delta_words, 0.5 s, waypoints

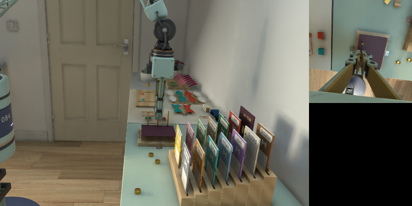R 38 371 1036, -1 100 0, 6 0 -100, 3. Base. Camera 466, 2 30 95, 100 -6 0

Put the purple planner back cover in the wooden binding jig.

R right 1 down 19 tipaway 0 close 3 B500500500
